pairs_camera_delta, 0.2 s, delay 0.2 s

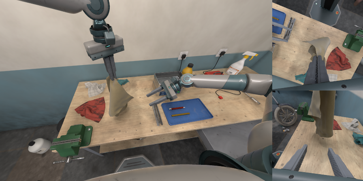R 94 64 626, -82 47 34, -16 -74 66, 67. L -111 -66 437, 0 66 75, -79 46 -41, 3. Base. Head -8 48. Camera 1580, 0 -67 -75

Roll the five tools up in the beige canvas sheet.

R: position x=-32 y=-37 z=-40 rotation rx=-1.6 ry=-10.6 rz=-3.8 grip=-7 | L: position x=+0 y=+0 z=+0 rotation rx=+0.0 ry=-0.1 rz=-0.1 grip=-1 | base forward=+0 left=+0 turn_left=+0.0
